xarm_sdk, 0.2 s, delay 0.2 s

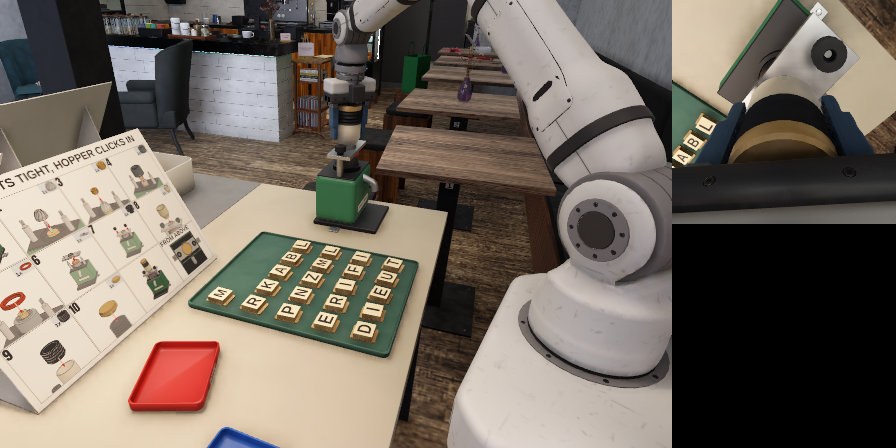R 623 -347 220, 1 0 -100, -52 -85 0, 61. Base. Camera 107 525 500, 47 -75 -46, -84 -54 2
arm.set_servo_cartesian([623.0, -346.8, 219.6, -180.0, -0.4, -31.5])
arm.set_gripper_position(471)
base.move(0.0, 0.0, 0.0)

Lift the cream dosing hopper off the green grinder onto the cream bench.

arm.set_servo_cartesian([623.1, -346.9, 224.8, -180.0, -0.4, -31.5])
arm.set_gripper_position(363)
base.move(0.2, 0.0, 0.0)
